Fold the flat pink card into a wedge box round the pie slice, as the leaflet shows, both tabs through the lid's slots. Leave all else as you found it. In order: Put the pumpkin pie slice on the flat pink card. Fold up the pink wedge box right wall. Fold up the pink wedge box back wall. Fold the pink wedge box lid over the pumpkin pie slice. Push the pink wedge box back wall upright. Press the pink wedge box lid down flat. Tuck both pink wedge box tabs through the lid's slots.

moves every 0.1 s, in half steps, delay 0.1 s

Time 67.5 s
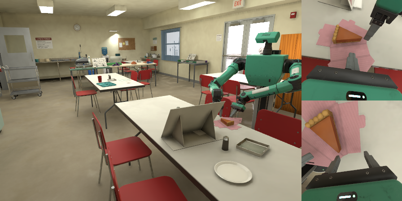C516 R636650639503600503402504483078e659600727 L668650637437572470457500590000e770570604

hold
R505520503502500501500 L503522500
R505538503 L503542500
R503530502 L503532500
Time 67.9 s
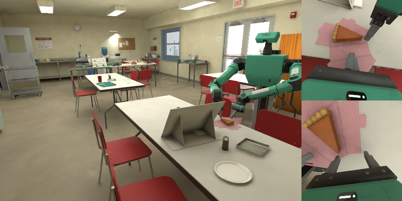C516 R636654639503600504402504483078e660601727 L669655637438572470457500590000e770574604

R502508501500502500500 L503508500
hold
hold
hold
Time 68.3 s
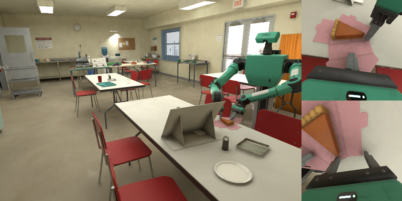C516 R636656639503600504401504484078e660601727 L669656637437572470457500590000e770575605

L500498500
hold
R500496503
hold
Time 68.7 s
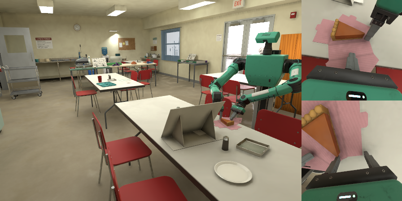C516 R636656640503600504401504484078e660601727 L669656637437572470457500590000e770575605

hold
hold
L502502501
L502506501
L502510501
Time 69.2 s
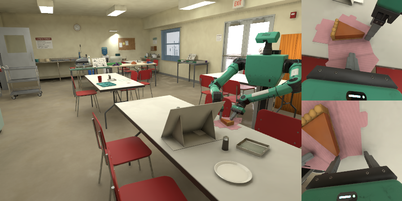C516 R636655640503600504401504484078e660601727 L669657637437572470457500590000e770576605

L503512500
hold
hold
L503514500
R501502498 L503516500
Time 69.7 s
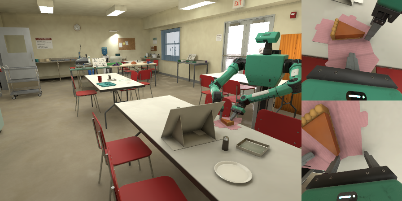C516 R636655640503600504401504484078e660601727 L669657637437571470457500590000e771576605

R501508498
R500510500
R500508500
R500506500
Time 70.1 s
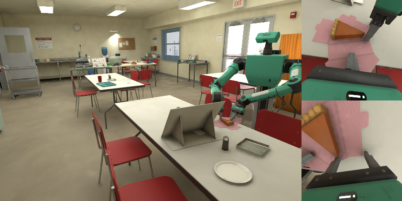C516 R636657639503600504401504484078e661602727 L669657637436571470457500590000e771576605

R500504500
R500500500
hold
hold
hold
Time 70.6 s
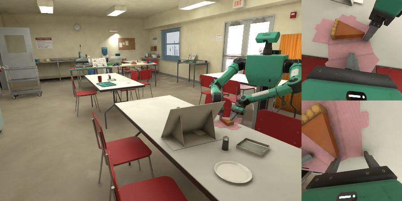C516 R636657639503600504401503484077e661602726 L669657637436571470457500590000e771577605

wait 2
R508500503
R513502502
R512502501
hold
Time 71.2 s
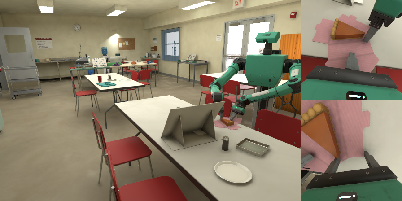C516 R637658639502600504401503484079e661602727 L669657637437571470457500590000e771576605

hold
R509498501493500495500 L502514501
R507496500486500495500
R507496500483500496500
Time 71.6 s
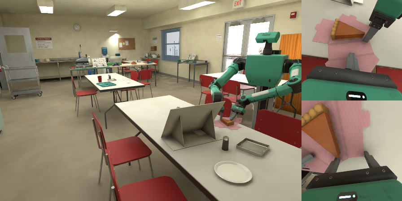C516 R637657639503600499401503484079e660604730 L669657637437571470457500590000e771576605

R507494500485500497500
R510492500485502497500
R510492500483502496500
R510492500483500496500
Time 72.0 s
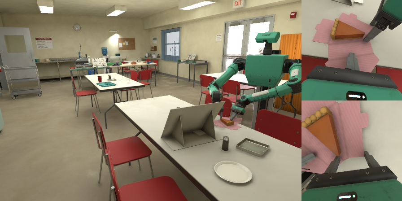C516 R638656639504599485401502485078e659606737 L669657637437571470457500590000e771576605

R510490500485500497500
R504488501484502498500
R506488499484502498500 L503514500
R507488500484502498500 L503516500
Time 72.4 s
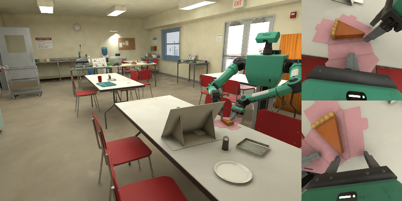C516 R639654639505597475401502486078e658609743 L669657637437571470457500590000e771576605

R507484500484502498500
R512484501484502498500
R513484499484502498500
R514484500484502498500
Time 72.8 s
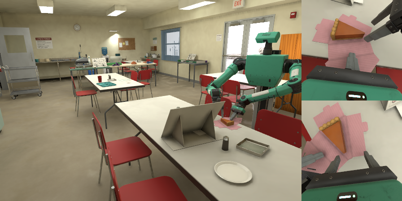C516 R641650639505593463401501487078e658612750 L669657637437571470457500590000e771577605

R516484502486500500500
R512490501490500500500
hold
hold
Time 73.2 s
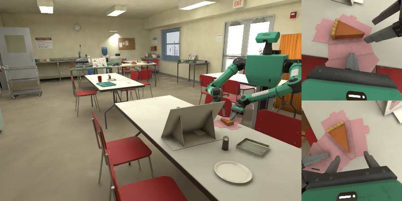C516 R643648640505590456401500488078e659614754 L669657637437571470457500590000e771577605

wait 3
R500500500
hold
hold
R496502499514498500500
R488502499526498501500
R485500497530498502500
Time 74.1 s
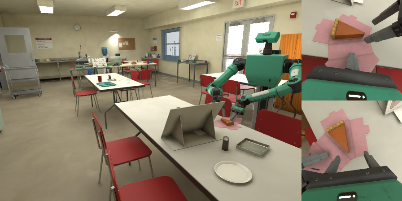C516 R642649639506593463401501487078e658611748 L669657637437571470457500590000e771577605

R483502500532498503500
R483500500532496503500
R484500501530496502500
R486502500530498502500
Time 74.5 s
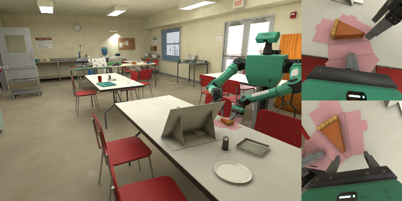C516 R638649639505599488401503485078e657604736 L669657637437571470457500590000e771577605

R486508500529498504500
R490524500520498502500
R494538501509498501500
R498528503
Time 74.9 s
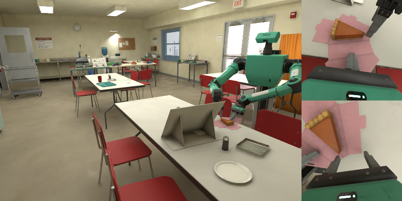C516 R636653639504600503401504484078e659600727 L669657637436571470457500590000e771577605

hold
R500500500500500500500
hold
hold
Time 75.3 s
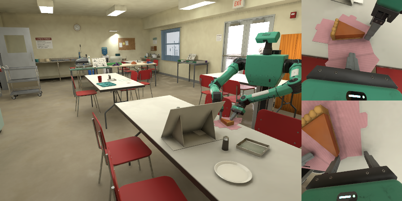C516 R636656639504600504401504484078e660600727 L669657637437571470457500590000e771577605

hold
R503500502
R505504503500502500500
R503506502
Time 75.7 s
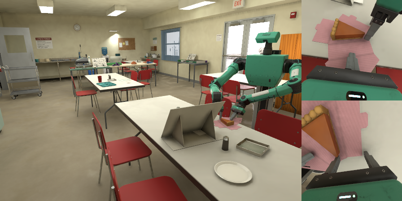C516 R636656639504600504401504484078e660600727 L669657637437571470457500590000e771577605

R502506501
R500506500
R500506500
R502506501
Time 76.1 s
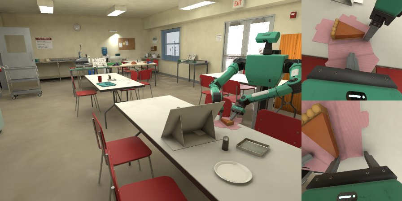C516 R636657639504600504401504484077e660601727 L669657637437571470457500590000e771577605

R502500501
hold
hold
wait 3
R509500501
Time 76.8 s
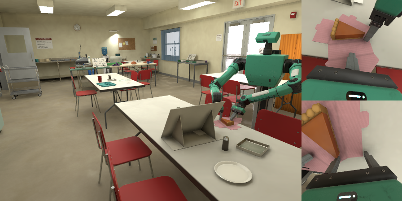C516 R636657639503600504401504484078e660601727 L669657637437571470457500590000e771577605

R513502502
R510502503
hold
hold
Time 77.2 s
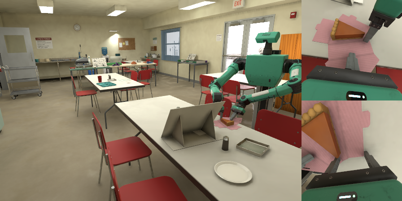C516 R637658640503600504401503485079e660601728 L669657637437571470457500590000e771576605

R509498501494500498500
R509496501487500498500 L503514500
R508494499485502497500
R508494499485502497500
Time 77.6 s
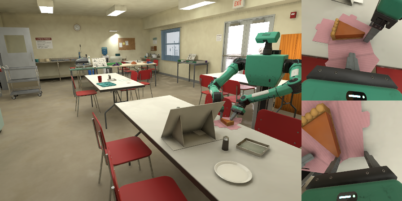C516 R637657640503600495401502486079e659603733 L669657637437571470457500590000e771576605

R508494499483500496500
R508492499483500496500
R508492499484502498500
R503488500484502498500
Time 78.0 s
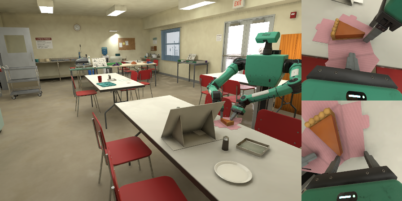C516 R639656639504599484401501486078e658606739 L669657637437571470457500590000e771576605

R504488501484502498500 L503516500
R504486501484502498500
R507488500484502498500
R508486499484502498500
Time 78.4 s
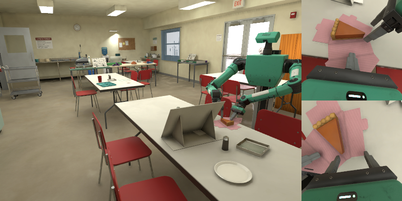C516 R640653640504596472401501487078e657609746 L669657637436571470457500590000e771577605

R510484500484502498500
R512484501484500498500
R514484500483500500500
R516486502486502500500
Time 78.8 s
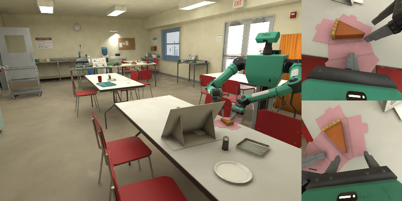C516 R643649640505591459401500488078e657612752 L669657637437571470457500590000e771577605

R512490501491502499500
hold
hold
hold
R496500499513498502500
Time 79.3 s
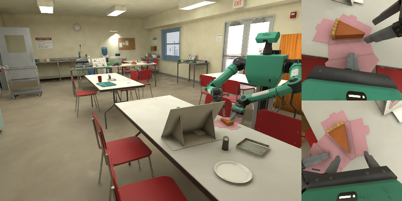C516 R643648640505590456401500489078e657613754 L669657637437571470457500590000e771577605

R488502499526496501500
R484502498530496502500
R484502498532496503500
R483500500532496503500
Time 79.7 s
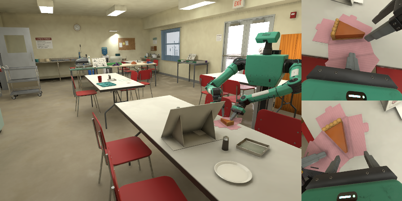C516 R641649640505596474401501487078e656606743 L669657637437571470457500590000e771577605

R484500501530496502500
R484502501530496502500
R486508500530496502500
R490526500520498502500
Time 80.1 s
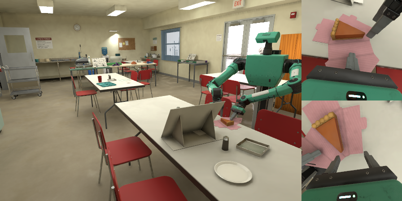C516 R637650640504600497401503484078e657599730 L669657637437571470457500590000e771577605

R496540502509500501500
R499528502
R500508500
hold
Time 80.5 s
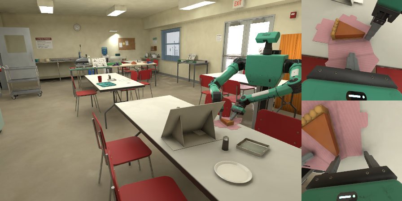C516 R636656640503600504401504484078e659599727 L669657637437571470457500590000e771577605

hold
R502500501
R503504502502502501500
R503506502
R502506501
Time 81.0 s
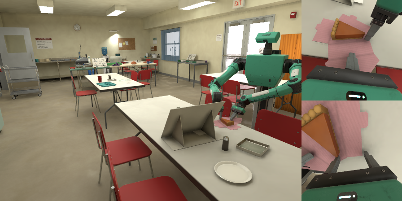C516 R636657640503600504401503485078e659600727 L669657637437571470457500590000e771577605

R502506501
R502508501
R502508501
R500500500
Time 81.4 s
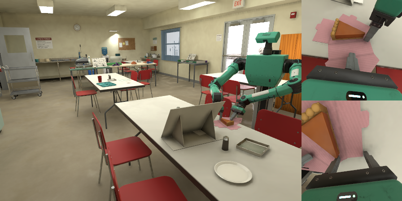C516 R636658640502600504401503485078e659600727 L669657637436571470457500590000e771577605

hold
hold
hold
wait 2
R509500501
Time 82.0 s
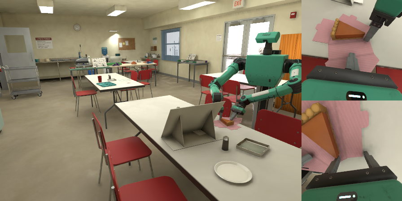C516 R636657640503600504401503485078e659600727 L669657637437571470457500590000e771577605

R515502503
R510502503
hold
hold
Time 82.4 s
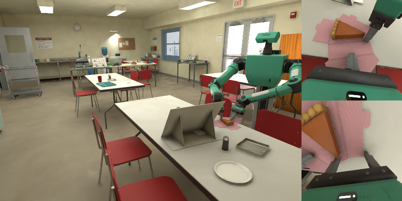C516 R637658640502600504401502485079e659600728 L669657637437571470457500590000e771576605

R509500501 L500514500
R509500501500500497500
R509498501492500497500
R509496501488500496500
R510496500485500497500
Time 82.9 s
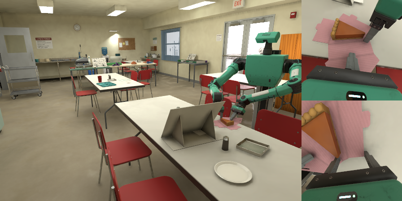C516 R637657640502600499401502485079e658602731 L669657637437571470457500590000e771576605

R510494500483502496500
R510494500483502496500
R510494500485500497500
R511492498485500497500
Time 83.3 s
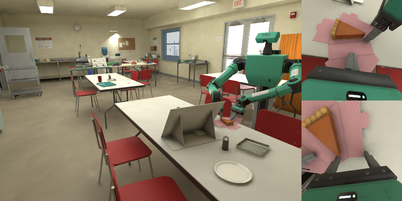C516 R638656640503599486401501487079e657605738 L669657637437571470457500590000e771576605

R511490498483500496500
R514488498483500496500
R516488499485500497500
R516486499485502497500
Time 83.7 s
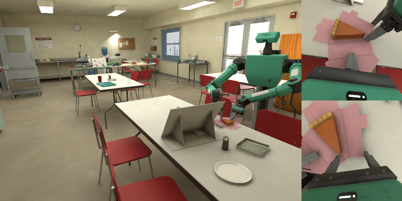C516 R638654640503597475401500488079e656607745 L669657637437571470457500590000e771576605

R517486500483502496500
R517488500483500496500
R520488500485500497500
R524486500485500497500
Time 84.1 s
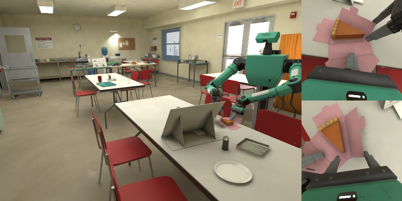C516 R641650640503593463401499489079e656609751 L669657637437571470457500590000e771576605

R524488500485500497500
R516494502
R507498500497500498500
hold
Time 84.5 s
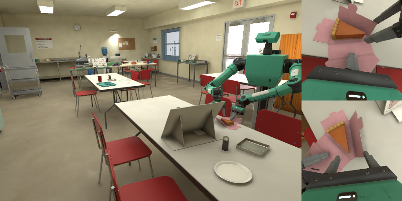C516 R643648640504590457401499489078e656611755 L669657637437571470457500590000e771576605

hold
R510498497488500496500
R517494497473498493500
R521498498467498494500
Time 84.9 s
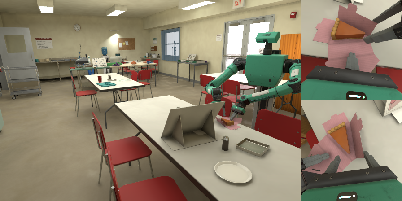C516 R645648640506585448401500489078e657614759 L669657637437571470457500590000e771576605

R518500498468500497472
R501502498472500497500
R480502498478500497460
R471502496485500497463
